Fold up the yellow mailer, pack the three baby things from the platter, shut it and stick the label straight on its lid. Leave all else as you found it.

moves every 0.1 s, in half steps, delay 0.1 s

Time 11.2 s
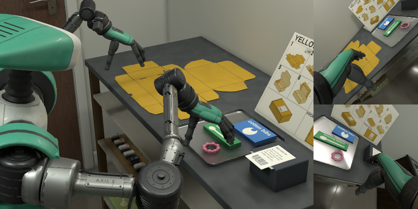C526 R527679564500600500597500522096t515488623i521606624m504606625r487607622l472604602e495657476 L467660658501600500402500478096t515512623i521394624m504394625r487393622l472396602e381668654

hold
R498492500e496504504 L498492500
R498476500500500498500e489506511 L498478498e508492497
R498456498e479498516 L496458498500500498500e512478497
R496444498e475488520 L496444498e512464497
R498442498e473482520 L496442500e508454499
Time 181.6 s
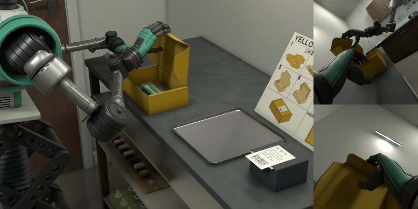C526 R496653701570531564523405521059t515510624i521583625m504584625r487585622l473584610e459672580 L467695725535569436468573561055t515488625i521419626m504418625r488417622l473416609e371675738

R444506472468500534500e513482481
R442508470468500534500i500499500l500502500e513482489
R442512470469500536500l500503500e514484499 Li500501500
R444518472467500537500i499498500
R448526476467500537500
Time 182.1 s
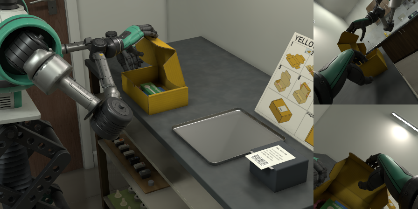C526 R481656692555566551549425545060t515510624i521585625m504585625r487585622l472586610e462667576 L467695725535569436468573561055t515488625i521419626m504418625r488417622l473416609e371675738

R452532477466500535500i499497500
R454536477466500535500 Li499500500
R471520486468500534500i500497501m500497501 Li499500500
R498492500472502532500m500497501 Li499500499
R527462516476502528500i501501500e531466566 Li500500499
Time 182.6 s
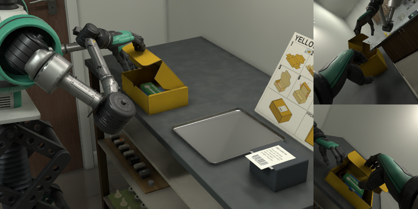C526 R469662686532590529566457562059t515510624i520583626m504585625r487585622l472587610e464666581 L467695725536569437468573561055t515488625i521419626m504418625r488417622l473416609e371675738

R544442527480502524500e533452572
R553432536483504519500 Lm500521496
R555430544487506517500 Li500499501
R558432548491508513500
R560432550491508511500m500501500
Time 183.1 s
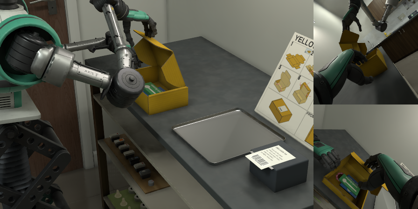C526 R479647693515598513574480565059t515510624i521584625m504583626r487585622l472587610e471655600 L467695724536569437468573561055t515488625i521418625m504418625r488417622l473416609e371675738

R566446549489506513500e512428559
R574470549485504519500e515418543
R580492544485502519500e514416529
R575502537487502519500e508424523 Lm501521496
R556504526493502513500e503442516
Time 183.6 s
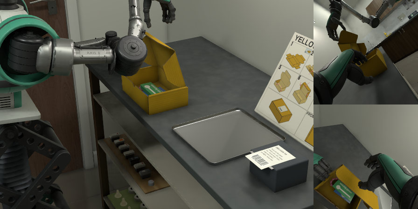C526 R496639704501600500577499563059t515510624i521584625m504584626r487585622l472587610e474636614 L467695725536569437468573561055t515488625i521418626m504418625r488417622l473416609e371675738

R531504514
R512504505500500500500
hold
Lm501522496
Li501500500
Li501500499
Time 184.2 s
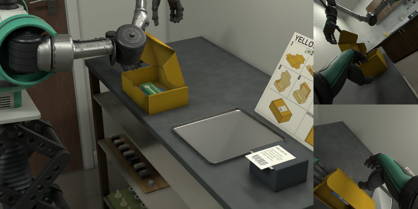C526 R500639707497600497577504563059t515510624i521584625m504584626r487585622l472587610e474628617 L467695725536569437468573561055t515488625i521418626m504418625r488417622l473416609e371675738

R500504500
R492520495496500504500
R481536489495502508500e503512490 Li499500501
R477546488493502509500e506506479
R473546486493500509500e506510479
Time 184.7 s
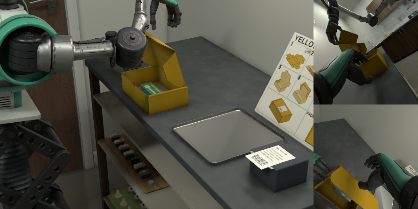C526 R497643705494600495578508562059t515510624i521584625m504584626r487585622l472587610e474630616 L467695725536569437468573561055t515488625i521418625m504418625r488417622l473416609e371675738

R471544486e504520480
R467544484496500504500
R467546484496500504500
R469548484496500506500
R473552488496500506500
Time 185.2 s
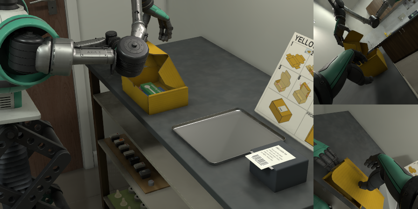C526 R489654701489599492577514562058t515511624i521584625m504584626r487585622l472587610e476635610 L467695725536569437468573561055t515488625i521418626m504418625r488417622l473416609e371675738

R477556490 Lm500522495
R479556490507500489500t501498501 Li500500499
R483552489518500475500
R485550491524500470500t501501501
R489550493522498470500t500504501e488548451
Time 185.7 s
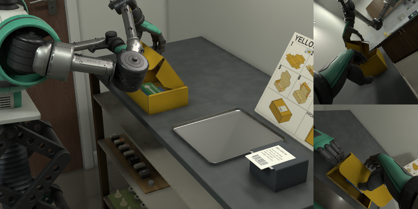C526 R483666697498600498578503563064t516505625i521584625m504584626r487585622l472587610e475643603 L467695724536569437468573561055t515488625i521419625m504418625r488417622l473416609e371676738

R494548494520498474500t500506500
R496548496518500477500t500507500
R496544496516500479500t500507500
R494542496515500481500t499507500
R494538496513500483500
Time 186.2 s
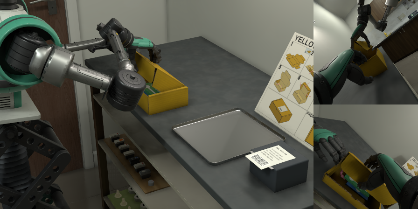C526 R481676696518597515575476561062t516508625i521584625m504584626r487585622l472587610e472653592 L467695724536569437468573561055t515488625i521418625m504418625r488417622l473416609e371675738

R494536496511500485500
R496534496509500487500t499506500
R494532494507500491500i499498500
R489524489500500500500t500507499
R485514481493500509500i499496500 Lm501521496
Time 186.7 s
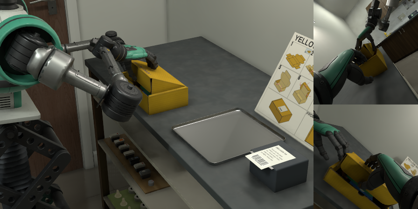C526 R478683695529593524572462558063t515508625i521587625m504587626r487585622l472587610e469659586 L467695724536569437468573561055t515488625i521418625m504418625r488417622l473416609e371675738

R482506475489500513500m500495499e505490492
R482504473487500513500i500493500
R482506477489500513500m500493499
R481512481491500513500t500497500i501495500
R483522487493500511500t500495501m500496500
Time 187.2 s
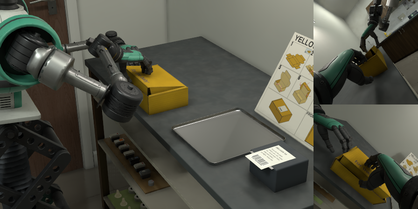C526 R472684688520597517575474561054t515515624i521583625m504584625r487585622l472587610e470658584 L467695725536569437468573561055t515488625i521418625m504418625r488417622l473416609e371675738

R489526491492500507500i500498500m500497500
R494526496
R498522500498500502500
R500514502i500501500 Lm501521495
Ri500502501m501499501
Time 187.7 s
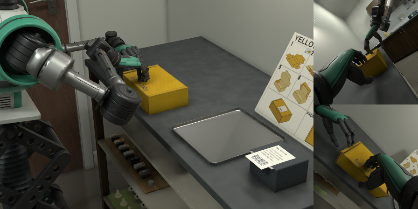C526 R470689686516598513576479562057t515510625i521581625m504582625r487585622l472587610e468660583 L467695725536569437468573561055t515488625i521418625m504418625r488417622l473416609e371675738

Ri500503501m501499501
Ri500503500m501500501
R504504502 L500518500
R508482499498498502500 L500508500
R516460495500492502500 L500496500m500520496
R541448481502476500500m500501500 L498482502507498508500
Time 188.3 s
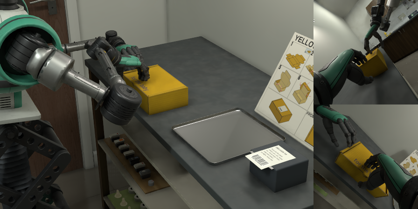C526 R470687686516598513575479562059t515510625i521584625m505583626r487585622l472587610e469659583 L467694724535569437468572561054t515488625i521418625m504421625r488417622l473416609e371675738

R561452463504462498500e507442407 L498472506509494509500
R575458450504454496500 L499466510515488511500m500509497
R574464446506450498500 L503462512519484513500m500488503
R570474447506450498500 L501464516519482515500m500482504
R568480445508450497500 L503464518519482515500m500485503
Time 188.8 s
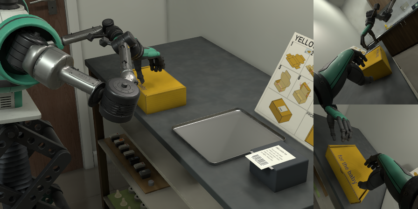C526 R486677676512597521548476584059t515510625i521584625m505584626r487585622l472587610e469647563 L467687727533579448456562565049t516488625i521418625m504429624r488417622l473416609e367672742

R564490445508452499500 L503466518519482515500e480466532
R564494443510452499500 L503466516521482514500m500497500e484464531
R562498441508452499500 L503466516521482514500
R560498443508454499500 L503468516519482515500
R550498450508456499500 L503472514515484513500
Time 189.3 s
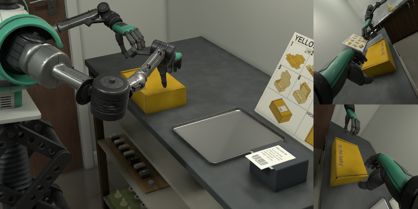C526 R501675663502595530509470595059t515510625i521584625m505584626r487585622l472587610e465638549 L468679732529590468439543566055t516488625i521418625m504418625r488417622l473416609e363664749

R539498461508464499500 L503480510513488509500
R522500478504478500500 L500488506508494505500
L500494502
R500500500
hold
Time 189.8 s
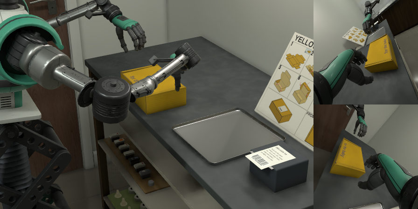C526 R508675656496594534489466593059t515510625i521584625m505584626r487585622l472587610e465640551 L468675734525594477432534565055t516488625i521418625m504418625r488417622l473416609e363660752

hold
hold
R498500498
R496500498
hold
hold
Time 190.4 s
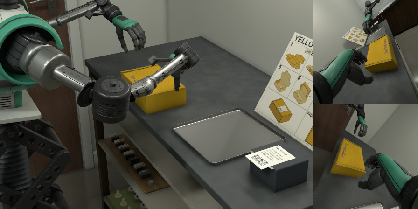C526 R508675656496594533489466594059t515510625i521584625m505584626r487585622l472587610e465640551 L468675734525594477432534565055t516488625i521418625m504418625r488417622l473416609e363660752

hold
B499499505
B497497519
B495495537
Li500500501 B493492552
B491491559
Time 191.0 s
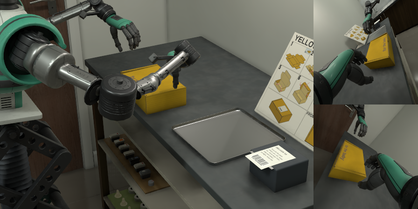C526 R505675663493594533482466593059t515510625i521584625m505584626r487585622l472587610e469640554 L461675739526594479427534560055t516488625i521418625m504418625r488417622l473416609e357660750

B491491557
B493493546
B496496528
L502502502
hold
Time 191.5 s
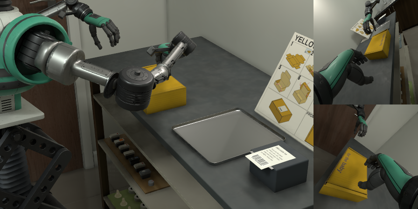C526 R498675679489594532469466589059t515510625i521584625m505584626r487585622l472587610e480640567 L442675746530594483419534548055t516488625i521418626m504418625r488417622l473416609e336660740

hold
hold
hold
Rt500499500i500501500
Rt500495500i501506501m500504500r500493498l500499500
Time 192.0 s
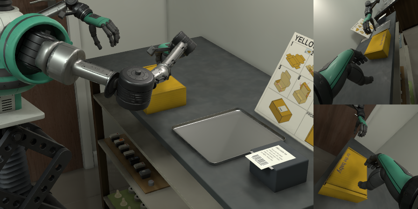C526 R498675679489594532468466589060t515510625i521584625m505584626r487585622l472587610e480640567 L442675747530594483419534548055t516488625i521418626m504418625r488417622l473416609e336660740

Rt500487500i502514500m500511500r501473488l502482499
Rt500482499i502515500m501518500r502458465l505461486
Rt500484498i502513498m502517500r502467452l506456461
Ri501507498m502511499l504475457
Rl500495470
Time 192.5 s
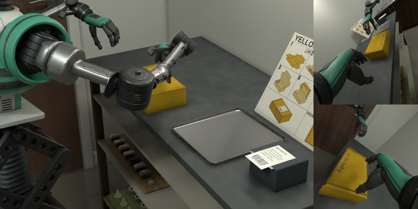C526 R498675679489594532469466589096t515490624i523602625m506604626r489540577l479539581e480640567 L442675747530594483419534548055t516488625i521418626m504418625r488417622l473416609e336660740

Rl500501487
Rr500500498
Rr500500498l501500498
Rr500500498
Rr500500498e496520504
Re491538509
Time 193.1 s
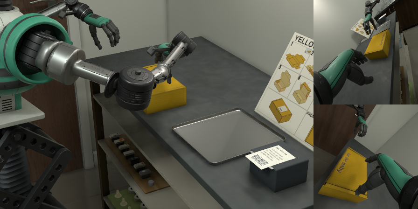C526 R498675679489594532469466589096t515488623i523601626m507606625r490540568l479539560e480640567 L442675747530594483419534548055t516488625i521418626m504418625r488417622l473416609e336660740

R498500500e489546511
Rr500501499e487546515
Re485550517
Re484550521
R498502500e482552525
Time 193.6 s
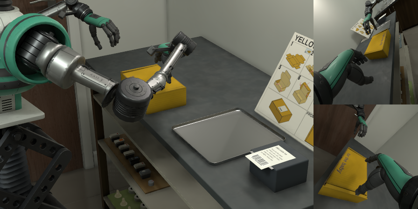C526 R498674679489594532469466589096t515488623i523601626m507606625r490540567l479539560e477651570 L442675747530594483419534548055t516488625i521418626m504418625r488417622l473416609e336660740

R498500502e480550530
Re486532521
hold
hold
hold
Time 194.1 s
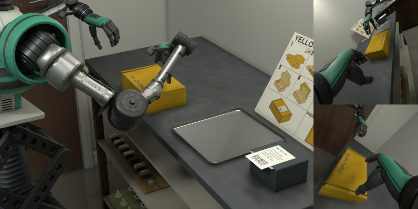C526 R498675679489594532469466589096t515488623i523601626m507606625r490540566l479539560e473660575 L442675747530594483419534548055t516488625i521418626m504418625r488417622l473416609e336660740

R512498467502508498500t500508502i500499500m500496501 Lt499497500i500503500m500503500r500503500l500504500
R523498434506520498500t500513501i500494499m500490500 Lt499491500i500509500m500509500r500509500l500509500
R537500399510530497500t500515501i501492499m500488500 Lt500488500i500512500m500512500r500512500l500512500
R541500383512534495500t500511500i501493499m500489500 Lt500489500i500513500m500512500r500512500l500512500
R541498383512536495500t500511500i500492500m500488500e438472388 Lt500489500i500514500m500512500r500512500l500512500
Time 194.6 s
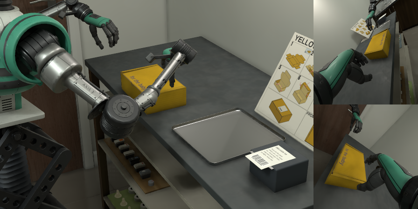C526 R504675664496593537482462591076t515503625i524593625m507595625r490540566l479539560e469658562 L442675747530594483419534548035t515479625i521429626m504428625r488428622l473427609e336660740

R540498389510534495500t500512500i500488500m500488500e426506421 Lt500489500i500513500m500512500r500512500l500512500
R542500389510534495500t500511500i500489500m500488500e418532446 Lt500489500i500508500m500505500r500505500l500505500
R547500380512538495500t500510500i500489500m500488500 Lt500495499i500504499m500506499r500505500l500504500
R547502374512540495500t500509500i500488500m500488500 Li500502499m500501500
R548500370510540497500t500506500i500492500m500493500 Lt501494497i500504498m500503499r500503500
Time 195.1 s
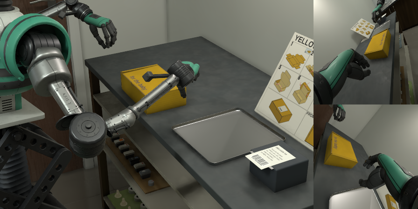C526 R516674635514588546510453588042t515519625i524576626m507576625r490540566l479539560e449660542 L442675747530594483419534548007t515465624i521444626m504442625r488441622l473440609e336660740

R549500372510540497500t501510498i499494499m500495499r500500498l500500499 Lt500498500i501500500m500501500l500501500
R549502372512540495500t500501500i500497500m500497500r500500499e436526497 Lt500495498i500503499
R549504372512540495500t500503499i500497499m500498499 Lt501487495i499507497m500503498
R549502372512540495500t501515496i499491498m499492498r500500498l500500498 Lt502479491i499511495m500506497
R549502374512540495500t500499500i501500500m499500500r500500501l500500501 Lt502484494i500508497m500505498
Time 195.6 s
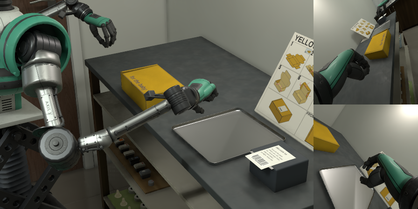C526 R529674602533582546536444574025t515527624i523567625m507568624r490540565l479539559e431668539 L442675747530594483419534548000t515457621i520447624m504445624r488443622l473441609e336660740

R549502374512540495500t499495501i501503501m500502501 Lt502495499i500504499m500500501
R549502374512540495500t499492502i501504501m501503501e484510505 Lt500510503i500496501m500496502
R549504374512542495500 Lt500509503i500497501m500497502
R549504376512542495500
R547502378512540495500 Lt500502501
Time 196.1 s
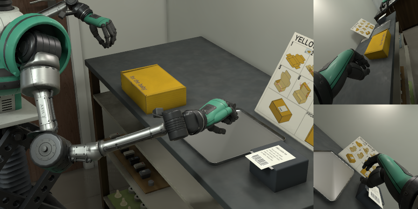C526 R543674570552576539556435551027t515526624i524567625m507568625r490540566l478539560e426672541 L442675747530594483419534548003t515462624i521444625m504444625r488443622l473441609e336660740

R540502395510534497500
R532502417508528497500 Li500501500
R520502450506518498500
R508502479
hold
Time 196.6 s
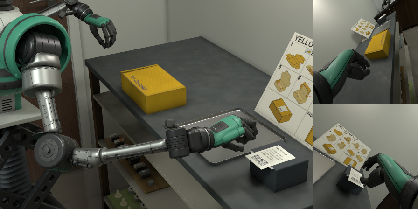C526 R551674549562572532564430532027t515526624i524567625m507568625r490540566l478539560e428673543 L442675747530594483419534548004t515463624i521444626m504444625r488443622l473441609e336660740

hold
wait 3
R502500502e498494494
Re498494494 L498498502
hold
hold
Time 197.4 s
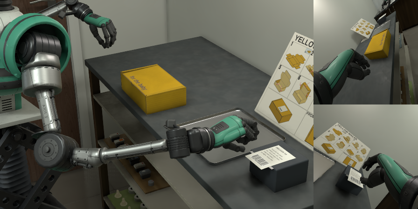C526 R552674549562572531564430532027t515526624i524567625m507568625r490540566l478539560e428673542 L442675747530594483419534548004t515463624i521444626m504444625r488443622l473441609e336660740

L500500500
R498504498502500496500
R493520492509500481500
R489540487516502467500
R487552485521502458500
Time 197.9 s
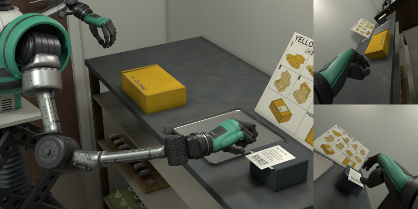C526 R551676548568565534558424529027t515526624i524567625m507568625r490540566l478539560e428675545 L442675747530594483419534548004t515463624i521444626m504444625r488443622l473441609e336660740

R489556487523500454500
R493556488521500454500
R504550496519502460500
R518532505512502475500
R531514512
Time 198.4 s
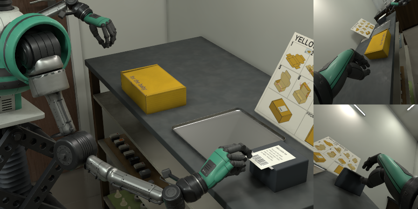C526 R550688546586529541527404512027t515526624i524567625m507568625r490540566l478539560e436686565 L442675747530594483419534548004t515463624i521444626m504444625r488443622l473441609e336660740

R531502514
R527500512
R525500512
R523498510
hold
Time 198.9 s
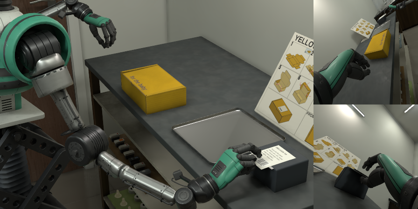C526 R558689550587527542525404512027t515526624i524567625m507568625r490540566l478539560e444683567 L442675747530594483419534548004t515463624i521444626m504444625r488443622l473441609e336660740

R504500502
hold
hold
Rt500504500i500497500m500497500
Rt500505500i500496500m500496500
Ri500495500m500496500
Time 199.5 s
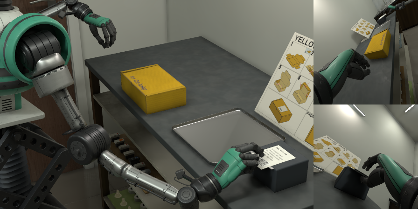C526 R559689550587528542525404512023t515528624i524566625m507566625r490540566l478539560e445682567 L442675747530594483419534548004t515463624i521444626m504444625r488443622l473441609e336660740

Rt500504500i500495500m500496500
Rt500503500i500495500m500496500
Rt500504500i500495500m500496500
Rt500504500i500495500m500496500
Rt500504500i500495500m500496500
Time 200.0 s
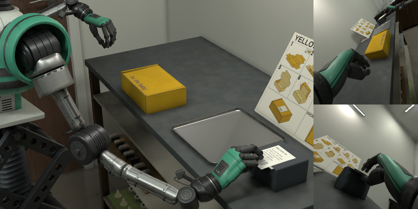C526 R559689550587528542525404512010t515534624i524558625m507560625r490540566l478539560e445683567 L442675747530594483419534548004t515463624i521444626m504444625r488443622l473441609e336660740

Rt500504500i499495500m500496500
Rt500504500i499495500m500495500
Rt500504500m500495500
Rt500504500i500499500m500496500
Rt500503500i500498499m499500500
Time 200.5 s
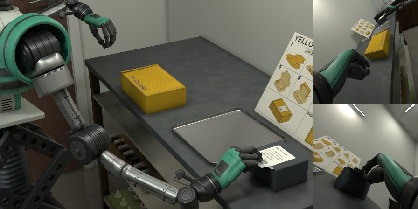C526 R559689550587528542525404512000t515538625i524553626m507553625r490540566l478539560e445683567 L442675747530594483419534548004t515463624i521444626m504444625r488443622l473441609e336660740

Rt500506497i499495498m499498498r500500499l501500499
Rt501511495i498492497m499495497r500500497l501500497
Rt502514495i498491497m500493497
Rt502514495m500494497r500500497l501500497
Rr500500497
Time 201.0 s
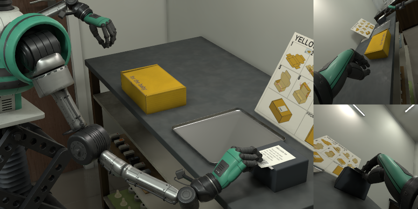C526 R559689550587528542525404512000t515540624i524551626m507552625r490540564l479539557e445682568 L442675747530594483419534548004t515463624i521444626m504444625r488443622l473441609e336660740

Rr500500497l501500498
Rm499496498r500500497l500500498
Rt501513495r500500497l500500498
Rl500500498
Rr500501498l500501498
